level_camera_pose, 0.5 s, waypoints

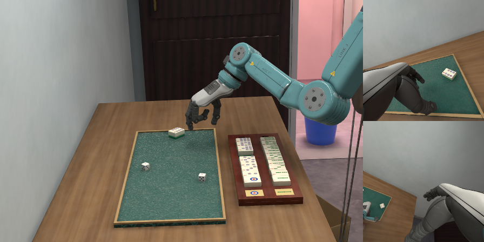R 151 33 1612, 0 100 0, -93 0 36, 96, tips 15 -12 123, 21 106 124, 4 106 125. L 31 552 1474, -11 96 25, 90 -1 44, 38, tips 15 -10 124, 15 -83 126, 6 -44 74. Base. Camera 1424, -2 35 94, 100 5 0
R538508653500600500407500536096t500500500i500500500m500500500 L508638618489596525590499544038t500500500i500500500m500500500 B500500500

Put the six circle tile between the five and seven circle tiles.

L490640635460582541571500570038t500501500
